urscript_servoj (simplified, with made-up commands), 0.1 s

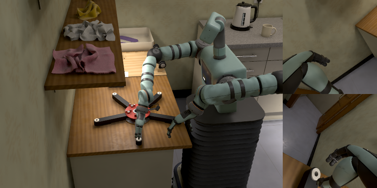R joints 103 14 -100 74 82 -29 33, 506 187 80, 15 5 -99, 33 94 9, 41, tips 13 13 105, 20 66 105, 6 66 105. L joints 63 142 -57 125 -82 51 -172, 360 470 311, 0 0 -100, -98 -18 0, 81, tips 13 10 103, 18 -89 104, 3 -90 105. Torso joints 213. Base. Camera 622 1433 1123, -9 -84 -54, -99 10 0
right: servoj([1.8054, 0.2362, -1.7446, 1.2888, 1.4232, -0.5109, 0.5808])
right: rq_move(126)
right: set_thumb([0.013, 0.013, 0.105])
right: set_index([0.020, 0.066, 0.105])
right: set_middle([0.006, 0.066, 0.105])
left: servoj([1.1055, 2.4787, -0.9932, 2.1868, -1.4290, 0.8943, -3.0042])
left: rq_move(0)
left: set_thumb([0.013, 0.010, 0.103])
left: set_index([0.018, -0.089, 0.104])
left: set_middle([0.003, -0.090, 0.105])
set_torso([0.213])
set_base([0.000, 0.000, 0.0000])

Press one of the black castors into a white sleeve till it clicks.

right: servoj([1.8147, 0.2322, -1.7601, 1.2853, 1.4345, -0.4969, 0.5774])
right: set_thumb([0.013, 0.012, 0.105])
right: set_middle([0.006, 0.066, 0.106])
left: servoj([1.1038, 2.4768, -0.9940, 2.1872, -1.4313, 0.8921, -3.0015])
left: set_middle([0.003, -0.089, 0.105])
set_base([0.000, 0.000, 0.0001])
